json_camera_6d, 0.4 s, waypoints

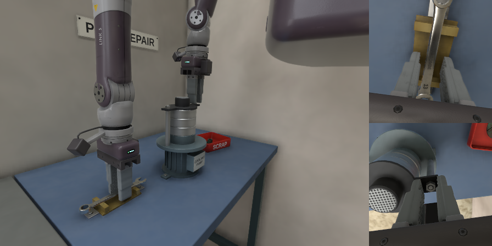R 32 -75 595, -3 97 23, 58 -17 80, 21. L -149 154 438, -3 97 22, -77 -16 61, 30. Base. Camera 276, 3 -97 -23
{"right": {"position": [0.032, -0.075, 0.595], "rotation": [-0.814, -0.162, 0.558, 0.580, -0.171, 0.797], "gripper": 0.021}, "left": {"position": [-0.149, 0.154, 0.438], "rotation": [-0.631, 0.155, -0.760, -0.775, -0.162, 0.611], "gripper": 0.030}, "base": [0.000, 0.000, 0.000]}

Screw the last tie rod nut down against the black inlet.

{"right": {"position": [0.032, -0.075, 0.596], "rotation": [-0.647, -0.196, 0.737, 0.762, -0.123, 0.636], "gripper": 0.000}, "left": {"position": [-0.149, 0.154, 0.438], "rotation": [-0.631, 0.154, -0.760, -0.775, -0.162, 0.611], "gripper": 0.030}, "base": [0.000, 0.000, 0.000]}
